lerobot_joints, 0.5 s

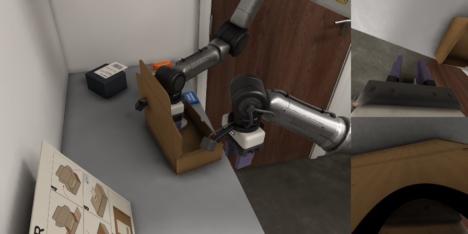R joints 23 1 -32 73 13 -92 25, 499 -70 24, 0 0 -100, 9 -100 0, 54. L joints 13 20 -16 110 25 -115 28, 435 249 152, 0 1 -100, 9 -100 -1, 34. Torso joints 591. Base. Camera 743 689 686, -25 -74 -62, -94 33 -1
{"right_j1.pos": 23.2, "right_j2.pos": 1.2, "right_j3.pos": -31.7, "right_j4.pos": 72.7, "right_j5.pos": 12.8, "right_j6.pos": -92.2, "right_j7.pos": 24.5, "right_grip.pos": 58, "left_j1.pos": 12.9, "left_j2.pos": 20.4, "left_j3.pos": -15.7, "left_j4.pos": 110.1, "left_j5.pos": 24.9, "left_j6.pos": -115.4, "left_j7.pos": 28.1, "left_grip.pos": 36, "t1.pos": 591.3, "forward.pos": 0.0, "left.pos": 0.0, "turn_left.pos": 0.0}

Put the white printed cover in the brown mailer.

{"right_j1.pos": 23.3, "right_j2.pos": 1.0, "right_j3.pos": -31.8, "right_j4.pos": 71.4, "right_j5.pos": 12.6, "right_j6.pos": -91.0, "right_j7.pos": 24.3, "right_grip.pos": 74, "left_j1.pos": 12.9, "left_j2.pos": 20.4, "left_j3.pos": -15.7, "left_j4.pos": 110.1, "left_j5.pos": 24.9, "left_j6.pos": -115.4, "left_j7.pos": 28.1, "left_grip.pos": 36, "t1.pos": 591.4, "forward.pos": 0.0, "left.pos": 0.0, "turn_left.pos": 0.0}
